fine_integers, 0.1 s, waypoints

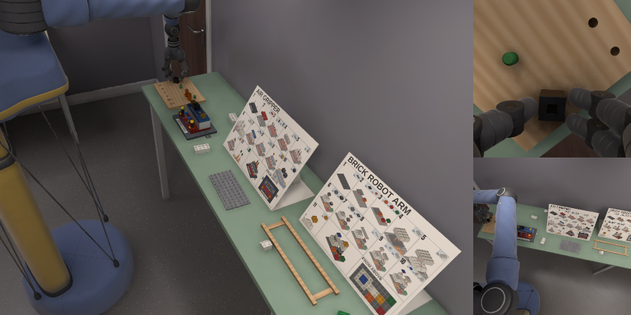R 805 127 46, 0 0 -100, -47 88 0, 30, tips 0 -27 176, 15 26 178, -15 26 178. Base. Camera -207 -1364 1004, 54 54 -65, 73 -69 4
80529,12679,4612,7597,-30475,55,3025,0,-2674,17643,1517,2607,17802,-1517,2595,17804,0,0,0

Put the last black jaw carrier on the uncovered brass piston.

80545,12673,4695,7637,-30367,110,1073,0,-2312,17650,1517,2107,17802,-1517,2095,17804,1,1,3
